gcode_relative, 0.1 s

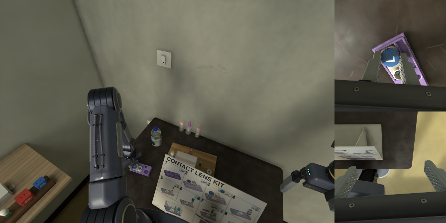R 338 -277 1120, 0 0 -100, 0 -100 0, 110. L 353 387 739, 0 0 -100, 88 -47 0, 29. Base. Camera 47 34 1589, 66 29 -69, 40 -91 0

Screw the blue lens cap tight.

T2 G91 G1 X-0.9 Y0.1 Z1.6 A0.1 B-0.2 C-0.2 S40.8
